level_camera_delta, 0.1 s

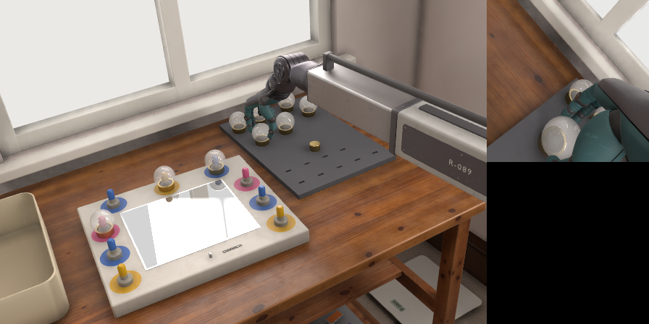R -24 733 1292, 0 100 0, -69 0 72, 50, tips 15 13 122, 23 79 123, 6 78 123, -8 31 78, -18 32 70. Base. Camera 1566, -5 54 84, 100 10 0

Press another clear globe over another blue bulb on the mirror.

R500500500500500500493t500504500i500496500m500495500r500500499l500500501 B500500500
